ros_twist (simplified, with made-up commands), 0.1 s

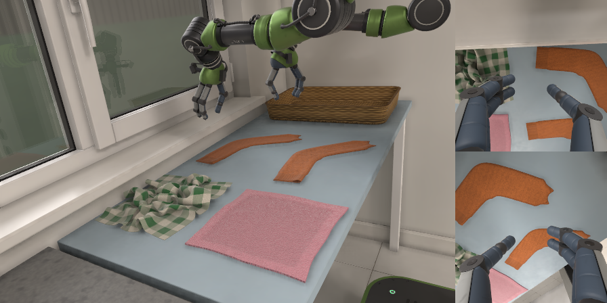R 498 -117 967, 1 0 -100, -67 -75 -1, 51, tips 0 -35 145, 12 34 147, -12 34 147. L 645 112 968, 24 3 -97, -12 -99 -6, 52, tips 0 35 145, 12 -34 147, -12 -34 147. Base. Camera 2 971 1231, 54 -77 -35, -84 -53 -12

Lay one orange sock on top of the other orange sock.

right_twist: {linear: {x: 0.000, y: 0.000, z: 0.000}, angular: {x: 0.00, y: 0.00, z: 0.00}}
right_gripper: {position: 0.052}
right_thumb: {thumb_x: 0.000, thumb_y: 0.000, thumb_z: 0.000}
right_index: {index_x: 0.000, index_y: 0.000, index_z: 0.000}
right_middle: {middle_x: 0.000, middle_y: 0.000, middle_z: 0.000}
left_twist: {linear: {x: 0.000, y: 0.000, z: 0.000}, angular: {x: 0.00, y: 0.00, z: 0.00}}
left_gripper: {position: 0.052}
left_thumb: {thumb_x: 0.000, thumb_y: 0.000, thumb_z: 0.000}
left_index: {index_x: 0.000, index_y: 0.000, index_z: 0.000}
left_middle: {middle_x: 0.000, middle_y: 0.000, middle_z: 0.000}
cmd_vel: {linear: {x: 0.098, y: -0.165}, angular: {z: 0.02}}
